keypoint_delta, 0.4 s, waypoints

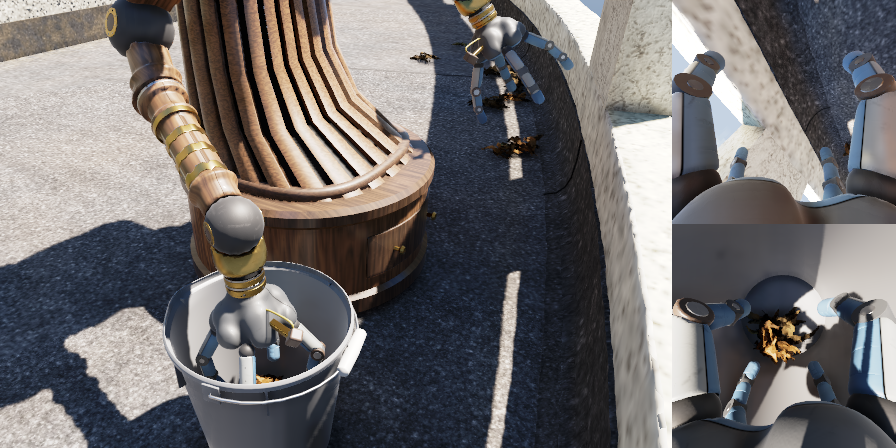R -114 673 615, 10 99 -10, -99 10 5, 127, tips 0 -73 179, 73 0 179, 0 73 179, -74 0 179. L 437 392 1244, 56 81 -18, -83 55 -7, 195, tips 0 110 179, 110 0 179, 0 -110 179, -110 0 179. Camera 797, 0 52 85, 100 0 0

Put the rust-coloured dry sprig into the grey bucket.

R498353502511493493503503493t500500500i501500500m500500500r500500500 L500500500
